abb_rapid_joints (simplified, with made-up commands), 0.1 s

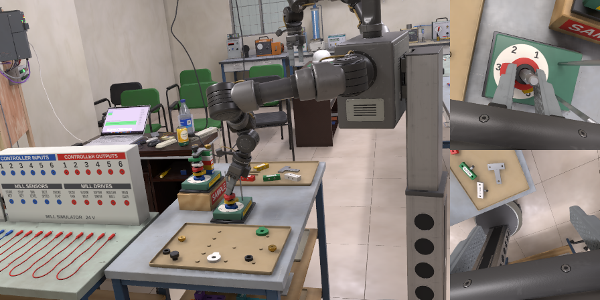R joints -27 140 34 100 -77 41 131, 470 -425 488, 0 0 -100, 0 -100 0, 110. L joints 86 25 -118 107 -62 -37 -1, 544 208 107, 43 7 -90, 17 -99 0, 23. Torso joints 832. Base. Camera -280 1692 746, 47 -84 -27, -88 -45 -12
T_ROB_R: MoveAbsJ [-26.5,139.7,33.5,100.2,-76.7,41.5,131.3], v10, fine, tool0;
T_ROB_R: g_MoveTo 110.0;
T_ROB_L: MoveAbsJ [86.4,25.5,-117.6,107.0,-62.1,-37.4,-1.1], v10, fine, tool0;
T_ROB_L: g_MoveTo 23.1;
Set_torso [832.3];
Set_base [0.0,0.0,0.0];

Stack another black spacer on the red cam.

T_ROB_R: MoveAbsJ [-26.6,139.7,33.5,100.1,-76.7,41.5,131.3], v10, fine, tool0;
T_ROB_L: MoveAbsJ [86.0,25.5,-117.7,106.6,-61.6,-37.6,-1.7], v30, fine, tool0;
T_ROB_L: g_MoveTo 9.4;
